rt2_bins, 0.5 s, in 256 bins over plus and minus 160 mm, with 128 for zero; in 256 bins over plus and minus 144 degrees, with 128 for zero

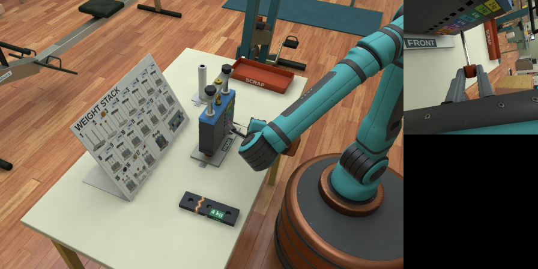R 206 448 126, 77 -43 -47, 31 -39 87, 21. Base. Camera -461 942 914, 64 -30 -71, -43 -90 0

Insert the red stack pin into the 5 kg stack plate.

0 130 132 127 128 128 128 214 128 128 128
